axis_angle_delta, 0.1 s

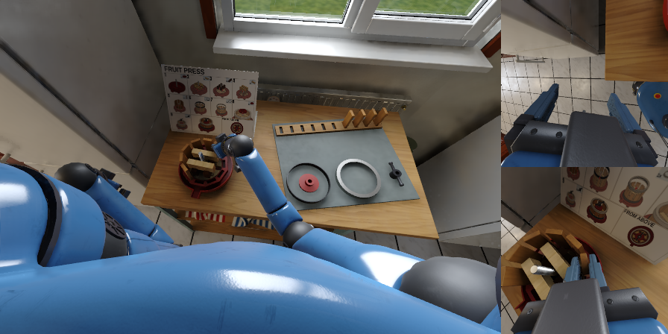R 531 198 128, 46 53 -71, 76 -65 0, 20. L 287 512 168, 23 33 -92, -21 -90 -38, 94. Base. Camera 95 8 785, 47 6 -88, 12 -99 0

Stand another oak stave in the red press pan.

right position: 0.0 0.0 0.0; rotation: 0.95 0.19 0.24 0.2; gripper: 2.6
left position: 0.0 0.0 0.0
base: 0.0 0.0 0.0
